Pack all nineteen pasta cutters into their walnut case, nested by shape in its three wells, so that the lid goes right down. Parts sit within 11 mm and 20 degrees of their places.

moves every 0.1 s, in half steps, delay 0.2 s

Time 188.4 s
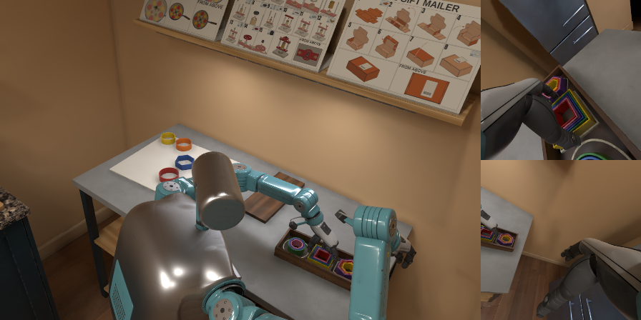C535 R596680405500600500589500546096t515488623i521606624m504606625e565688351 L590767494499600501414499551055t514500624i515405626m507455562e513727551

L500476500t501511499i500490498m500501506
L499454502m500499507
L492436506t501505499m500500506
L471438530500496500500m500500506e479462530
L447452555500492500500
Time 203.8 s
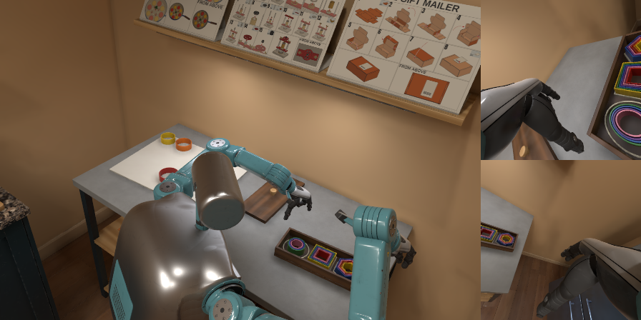C535 R596680405500600500589500546096t515488623i521606624m504606625e565688351 L567751536501600500413501450065t515507624i515399625m507456574e486712572

L441500570e412498524
L453500557
L469500539
L480500525
L491500513
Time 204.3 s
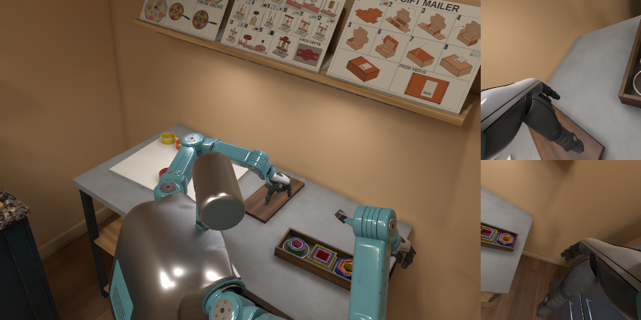C535 R596680405500600500589500546096t515488623i521606624m504606625e565688351 L552751555501600500413500450065t515507624i515399625m507456574e465713578

hold
L500500500
hold
hold
B499504500
B496515500
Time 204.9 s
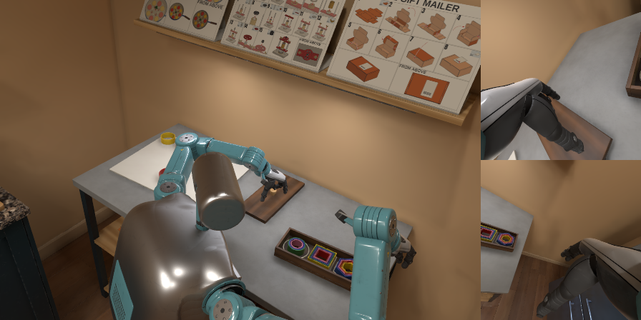C535 R596680405500600500589500546096t515488623i521606624m504606625e565688351 L550751557500600500413500450065t515507624i515399625m507456574e463713578

B492530499
B489543499
B487551499
B486552499
B487547499
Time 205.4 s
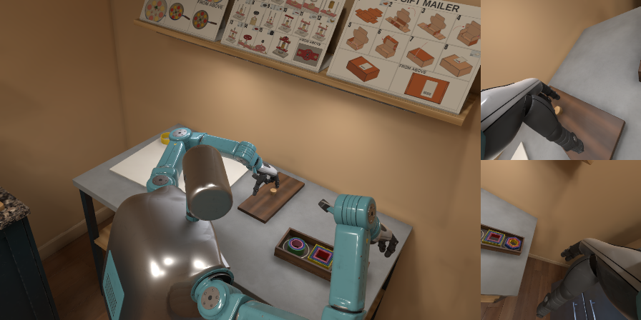C535 R584680418500600500589500546096t515488623i521606624m504606625e553688364 L538751570500600500413500450065t515507624i515399625m507456574e452713591

B490538499
B494524499
B497509500
hold
hold
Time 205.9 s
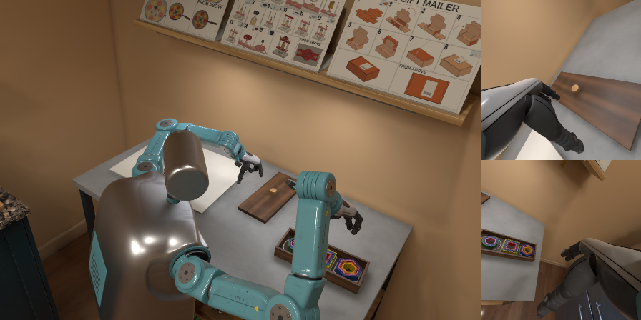C535 R571679432500600499589500545096t515488623i521606624m504606625e541688378 L526751584500600500413500450065t515507624i515399625m507456574e440713605

hold
hold
hold
L500500500t500499500i500501500
L493500508t500496501i500504501
L483500517t500492502i500508502m500500497
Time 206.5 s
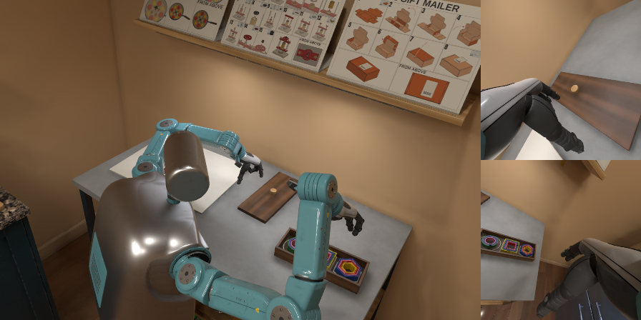C535 R572680431500600500589500545096t515488623i521606624m504606625e541688377 L527751583500600500413500450065t515507624i515399625m507456574e440713604

L468500530500498500500t500499500i500501500m499500501
L453502547500496500500
L439502564500490500500
L427500574500486500500
L422500580500484500500
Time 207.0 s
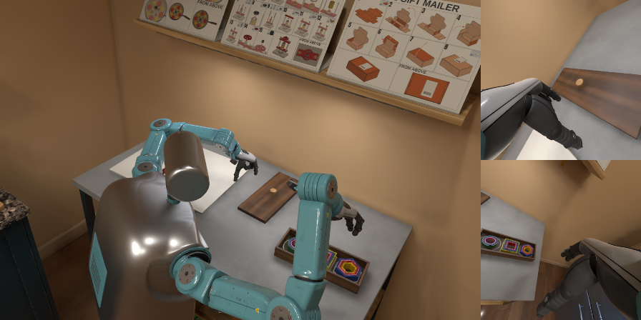C535 R572680431500600500589500545096t515488623i521606624m504606625e541688377 L519751591500600500414500448060t515504625i515402626m506456574e427714604

L420500582500484500500
L422500580499482502500
L422500580499482502500
L420502579502482501500
L420502582502480501500
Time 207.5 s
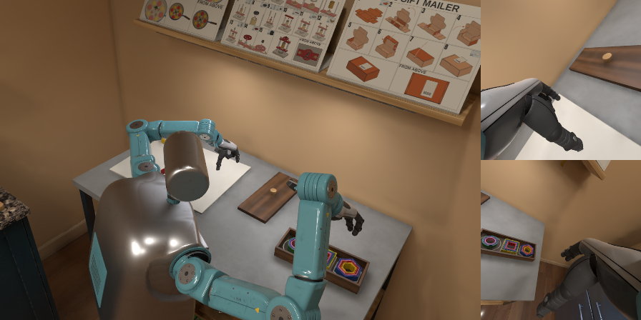C535 R572680431500600500589500545096t515488623i521606624m504606625e541688377 L498751611500600499423500436062t515505624i515401625m506456575e405715600

L420500582500480500500
L420500582500482500500e454504476
L419500580502482501500e462506477
L422502580500482500500e467506479
L422502580500482500500e473502482
